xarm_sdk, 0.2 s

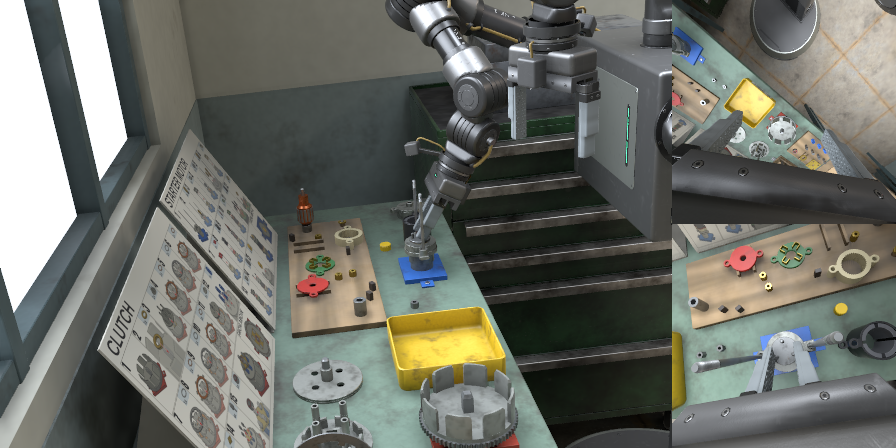R 448 -99 887, 49 -1 -87, -1 -100 0, 27. L 320 271 1160, 0 0 -100, -47 88 0, 110. Base. Camera 638 1266 1490, -2 -92 -39, -99 6 -10
right.set_servo_cartesian([447.7, -99.5, 887.1, -180.0, -29.6, -0.8])
right.set_gripper_position(206)
left.set_servo_cartesian([319.9, 270.7, 1160.1, -179.9, -0.1, -151.9])
left.set_gripper_position(850)
base.move(0.0, 0.0, 0.0)

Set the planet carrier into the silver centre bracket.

right.set_servo_cartesian([447.6, -99.5, 885.1, -179.9, -29.7, -0.9])
right.set_gripper_position(0)
left.set_servo_cartesian([319.6, 270.7, 1160.1, -179.9, -0.1, -151.9])
base.move(0.1, 0.0, 0.0)
